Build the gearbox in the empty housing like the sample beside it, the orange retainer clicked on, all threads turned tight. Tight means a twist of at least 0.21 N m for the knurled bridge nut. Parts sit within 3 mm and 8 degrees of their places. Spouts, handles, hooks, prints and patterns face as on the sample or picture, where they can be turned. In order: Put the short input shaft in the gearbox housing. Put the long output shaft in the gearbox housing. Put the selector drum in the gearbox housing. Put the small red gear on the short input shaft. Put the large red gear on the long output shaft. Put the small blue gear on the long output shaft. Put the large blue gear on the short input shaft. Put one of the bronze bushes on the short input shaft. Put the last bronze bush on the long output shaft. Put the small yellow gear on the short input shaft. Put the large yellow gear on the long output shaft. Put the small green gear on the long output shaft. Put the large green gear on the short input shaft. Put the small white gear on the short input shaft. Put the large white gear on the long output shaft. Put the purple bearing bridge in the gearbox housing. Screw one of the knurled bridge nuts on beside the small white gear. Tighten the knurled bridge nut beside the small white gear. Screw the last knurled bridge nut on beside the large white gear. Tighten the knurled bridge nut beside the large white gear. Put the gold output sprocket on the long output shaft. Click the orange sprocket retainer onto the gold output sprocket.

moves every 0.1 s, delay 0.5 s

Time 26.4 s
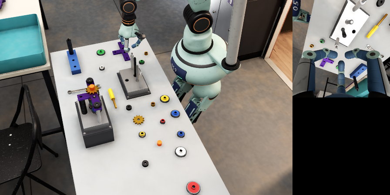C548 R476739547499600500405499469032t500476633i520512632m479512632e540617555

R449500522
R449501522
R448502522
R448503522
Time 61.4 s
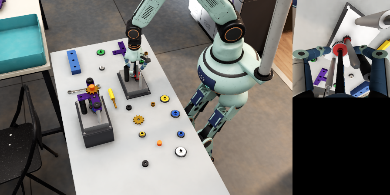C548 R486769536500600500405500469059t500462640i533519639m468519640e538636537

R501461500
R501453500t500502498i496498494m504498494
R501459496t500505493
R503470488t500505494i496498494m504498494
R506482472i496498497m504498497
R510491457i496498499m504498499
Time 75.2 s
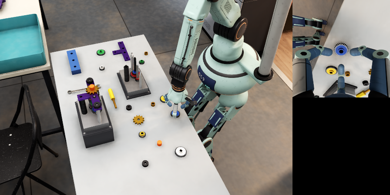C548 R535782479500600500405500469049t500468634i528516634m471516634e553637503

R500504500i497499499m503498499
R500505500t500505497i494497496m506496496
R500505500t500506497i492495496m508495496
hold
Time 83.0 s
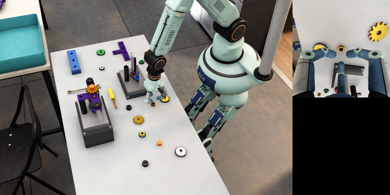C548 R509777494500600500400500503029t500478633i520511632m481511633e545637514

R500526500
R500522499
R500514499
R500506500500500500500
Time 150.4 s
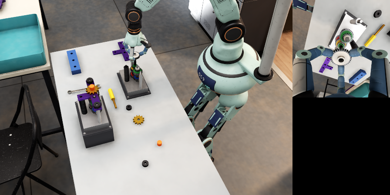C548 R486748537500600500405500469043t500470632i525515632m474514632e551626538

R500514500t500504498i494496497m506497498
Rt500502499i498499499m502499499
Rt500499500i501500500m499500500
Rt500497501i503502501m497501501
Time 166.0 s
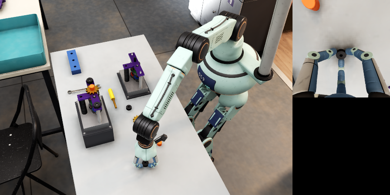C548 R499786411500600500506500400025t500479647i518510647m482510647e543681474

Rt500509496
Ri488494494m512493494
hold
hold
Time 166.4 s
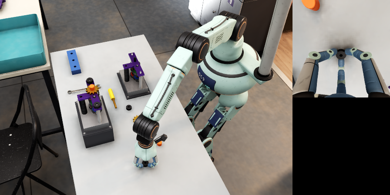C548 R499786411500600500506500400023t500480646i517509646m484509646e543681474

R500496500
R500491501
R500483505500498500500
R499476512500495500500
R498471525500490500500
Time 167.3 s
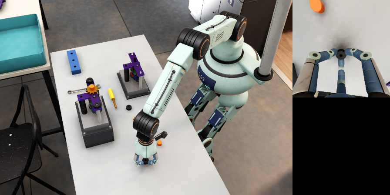C548 R499779413500600500509500400022t500480646i517509646m484509646e544675476

R497479551501481499500
R496481552501481500500
R496481553501481500500
R497482553501481500500
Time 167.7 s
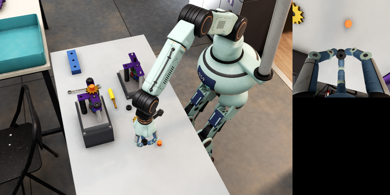C548 R497766435499600499536500407022t500480646i517509646m484509646e545655488

R497483552501481500500
R497485551501482499500
R496485552501482499500
R496486552501481500500
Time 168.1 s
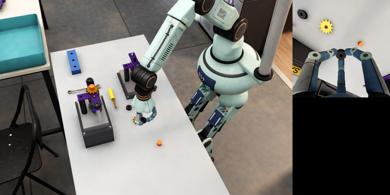C548 R496757458499600499561500420022t500480646i517509646m484509646e547642502

R497487552501480500500
R497488551501481500500
R496489550501482500500
R496492550501482500500m511492495
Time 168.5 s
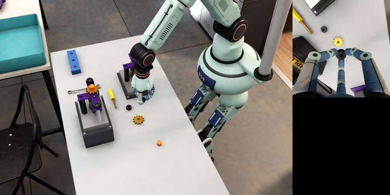C548 R495751477500600499578500437022t500480646i517509646m484509646e551632515

R497496545501483500500
R498501532501488500500
R499505518501493500500
R500505507
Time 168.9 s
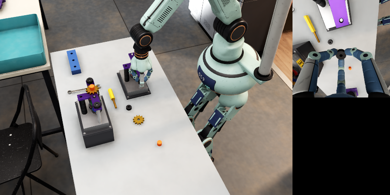C548 R494746500500600499592500462022t500480646i517509646m484509646e556626526

hold
hold
hold
R500501499t500511495i486492493m515491492
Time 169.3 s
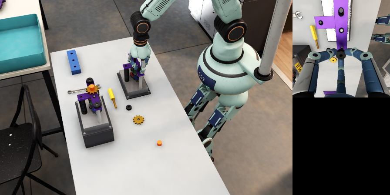C548 R493746515500600500598500479022t500480646i516509646m484509647e557624531

R500503499t500512494i485492492m516491491
R500504500
R500504500
R500504500
R500504500
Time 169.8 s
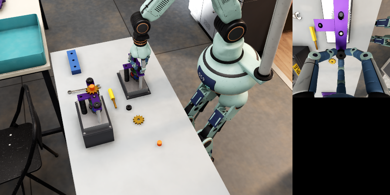C548 R493746515500600500598500480022t500480646i516509646m484509647e556625531

R500503500
R500503500
R499503500
hold
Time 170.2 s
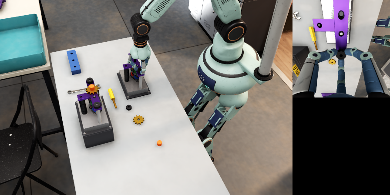C548 R493748515500600500598500480022t500481646i516509646m484509647e555625531

R500500500
hold
hold
hold
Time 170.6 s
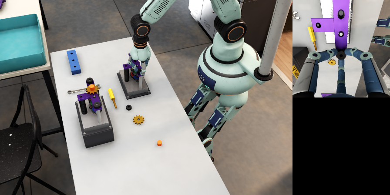C548 R493749515500600500598500480022t500481645i517509646m484509646e554626530

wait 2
R499500500500522500500
R499500500500544500500
R499500501500552500500
R499501501500552500500
R500501500500553500500t500511495i484492492m514489491
R500500500500553500500
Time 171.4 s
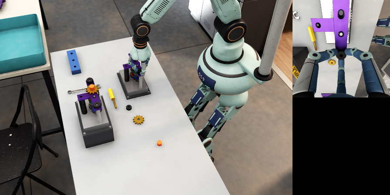C548 R493749515500600500597500476022t500481646i517509646m484510646e554626530

R500500501500553500500
R500500501500553500500
R500500500500553500500
R500501500500553500500
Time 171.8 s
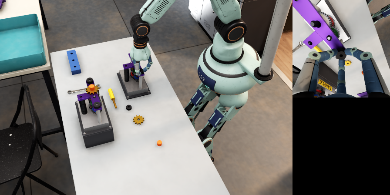C548 R493749515500600500553500415022t500481645i517509646m485510646e554626530

R500500500500553500500
R500500500500554500500
R500501500500553500500
R500500500500554500500i483493492
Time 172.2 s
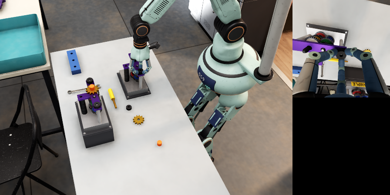C548 R493749515500600500476500403022t500481645i517509646m485510646e554626530

R500500500500553500500
R500501500500553501500
R500500500500552501500
R500500500499553500500
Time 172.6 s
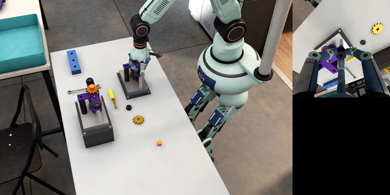C548 R493749515500600500414500449022t500481646i517509646m485509646e554626530

R500501500499553500500
R500500500500553500500
R500500499500553500500
R500501499500552500500
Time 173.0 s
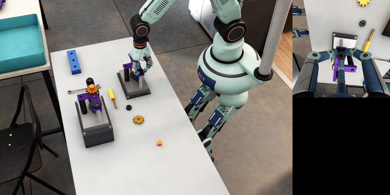C548 R493749515500600500403500526022t500480646i516509646m484509646e554626530

R500501500500553500500
R500500500500553500500
R500500500500552500500
R499501499500553500500
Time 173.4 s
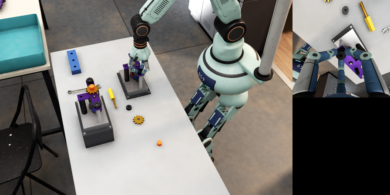C548 R493749515500600500451500587022t500481646i516509646m484509646e554626530

R499501499500553500500
R499500500500549501500t500508497i488494495m512492494
R499499500500532501500t500503499i496498498m504497498
R499498500500508500500t500499500i501500500m499500500
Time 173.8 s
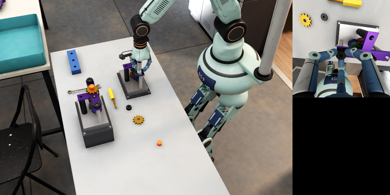C548 R493750515500600500528500596022t500481646i516509646m484509646e554626530

R499498500500479500500t500497500i503501500m497501500
R500499500500457500500t500496500i503502500m497501500
R500499500500447500500
R500500500500445500500t500499500i503501500m498502500
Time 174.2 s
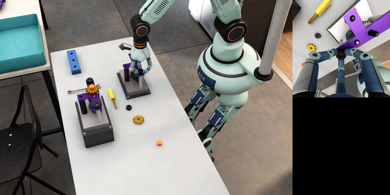C548 R493749515500600500586500551023t500480646i516510646m483510646e554626530

R500500500500446500500t500499500i502501500
R500500500500445500500t500499500i502501500
R500500500500445500500t500498501m499501500
R500500500500446500500
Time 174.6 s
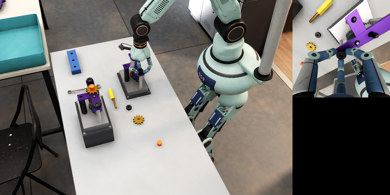C548 R493749515500600500558500581029t500477646i519511646m480511647e555626530

R500500500500445500500
R500500500500445500500
R500500500500446500500
R500500500501445500500
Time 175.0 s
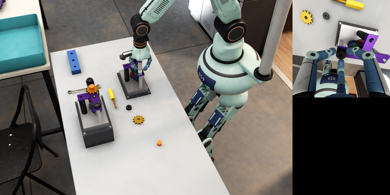C548 R493749515500600500480500598033t500476646i521512647m478512647e555626531

R500500500501444500500
R500500500500445500500
R500500500500445500500
R500500500500446500500
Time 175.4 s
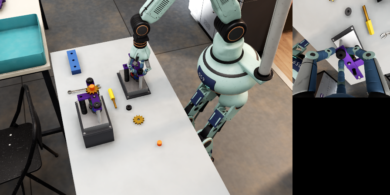C548 R493749515500600500415500553035t500474647i522513647m478513647e555626531

R500500500500446500500
R500500500500445500500
R500500500501444500500
R500500500501445500500
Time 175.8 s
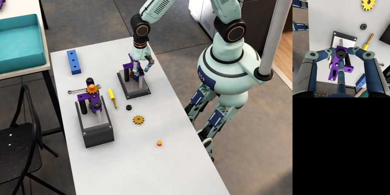C548 R493749515500600500407500463035t500474647i522513647m478513647e555626531

R500500500500445500500
R500500500500446500500
R500500500500445500500
R500500500501445500500
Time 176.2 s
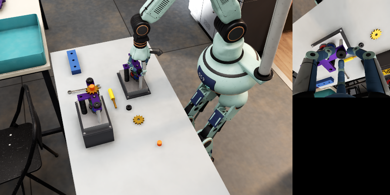C548 R493749515500600500464500407035t500474647i522513647m478513647e555626531

R500500500501445500500
R500500500500445500500t500506500i496498500m505497500
R500501500500444500500
R500502500500449500500t500506500i496497500
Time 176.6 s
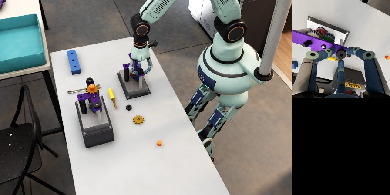C548 R493749515500600500534500406035t500474647i522513647m478513647e555626531

R500501500500469500500t500506500i496497500m505497500
R500500500500489500500t500503500i496497500m501500500
R500500500500498500500t500503498i496498498m505498498
Rt500508496i490494495m511494494
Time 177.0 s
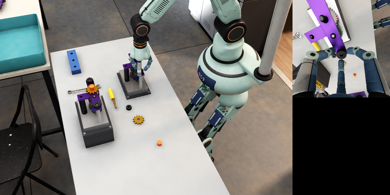C548 R493749515500600500596500471029t500478647i520512647m481511647e555626530

Rt500513494i485491491m517491491
R500500500500504500500t500513494i484490491m518491491
R500500500500523500500i485490491
R500499500500543500500m517491491
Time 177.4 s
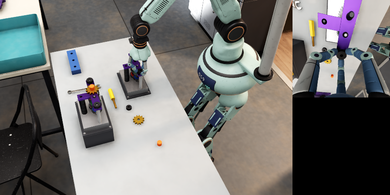C548 R493749515500600500600500499024t500481647i517511647m482510647e554626530

R500499500500553500500m516490491
R500500500500555500500i483492491m515490491
R500500500500556500500
R500499500500555500500
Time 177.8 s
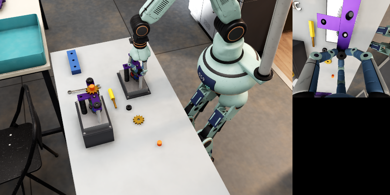C548 R493750515500600500599500485022t500482646i517509646m484510646e554626530

R500499500500554500500
R500500500500556500500
R500500500500555500500
R500499499500555500500
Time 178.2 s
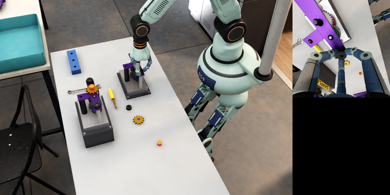C548 R493750515500600500557500418022t500482646i517509646m484510646e554626530

R500499499500554500500
R500500500499555500500i483493492m514490492
R500500500499555501500
R500499499500556500500
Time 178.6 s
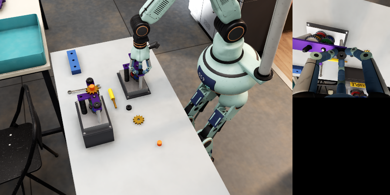C548 R493750515500600500469500405022t500482646i517509646m484510646e554626530

R499499499500554500500
R499500500500554500500
R499500500500554500500
R499500500500555500500
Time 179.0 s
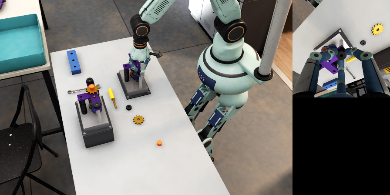C548 R493750515500600500414500450022t500482647i517509646m484509646e554626530

R499500500500556501500
R500500500500555501500
R500500500500556500500
R499500500500556500500
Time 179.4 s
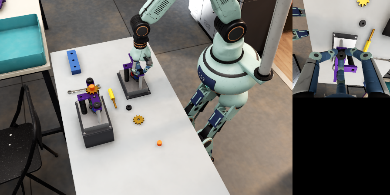C548 R493750515500600500408500538022t500481647i516509646m483508646e554626530

R499500500500556500500
R500500500500555501500
R500500500500555501500
R500500500500555500500
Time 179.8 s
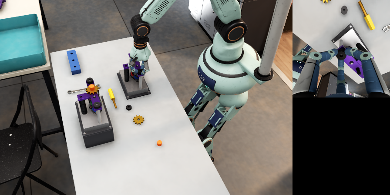C548 R493750515500600500455500590022t500482647i516510646m483509646e554626530

R500500500500555500500
R500499500500551500500t500510496i488494494m512493494
R500499500500532500500t500503498i496498498m504498498
R500498500500508500500t500499500i501501500m499500500
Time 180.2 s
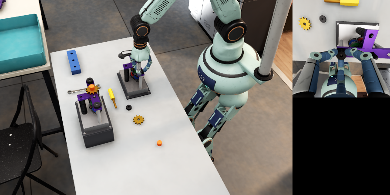C548 R493750515500600500536500593022t500482646i516510646m483509646e554626530

R500498500500479500500t500497500i502502500m497501500
R500499500500457500500t500495500i504502500m496502500
R500499500500447500500t500494500i505502500m496504500
R500500500500444500500
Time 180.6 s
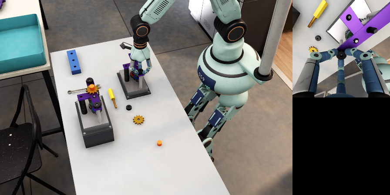C548 R493750515500600500587500550022t500481647i517510646m483509647e554626530

R500500500500446500500t500498500i502501500
R500500500500445500500
R500500500500446500500
R500500501500445500500
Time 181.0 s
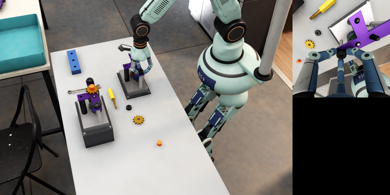C548 R493749515500600500550500586032t500476647i520512647m479511647e554626530

R500500501500445500500m501500500
R500500500500446500500
R500500499500446500500
R500500500500446500500
